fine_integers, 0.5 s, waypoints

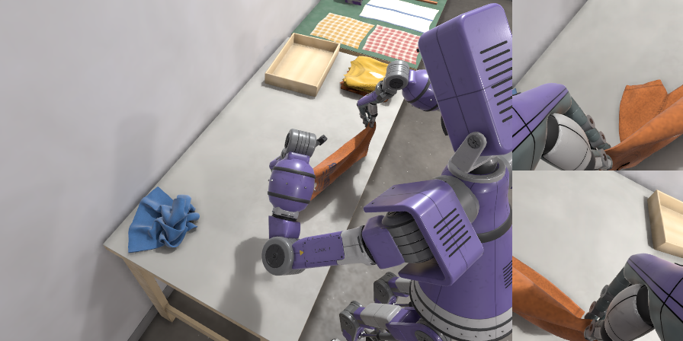R 460 -236 189, -34 -3 -94, 94 8 -34, 0, tips 15 38 125, 21 51 126, 4 52 126, -12 48 122. L 425 166 189, -34 -3 -94, -94 -8 34, 0, tips 16 -36 125, 21 -50 126, 5 -49 126, -12 -47 122. Base. Camera -52 651 1091, 50 -37 -78, -60 -80 0
45966,-23575,18923,-19544,-21215,3737,0,1458,3755,12524,2142,5094,12585,433,5198,12607,-1247,4784,12159,42530,16570,18920,21111,-19389,-3400,0,1585,-3644,12525,2133,-5043,12570,537,-4933,12557,-1208,-4664,12184,0,0,0

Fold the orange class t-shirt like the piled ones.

45997,-23582,18839,-19523,-21197,3780,0,2143,8502,9563,1779,2271,11001,514,3629,11701,-1234,4744,12131,42550,16582,18843,21082,-19371,-3433,0,2201,-8440,9624,1772,-2140,10970,487,-3494,11724,-1207,-4654,12182,-15,1,2
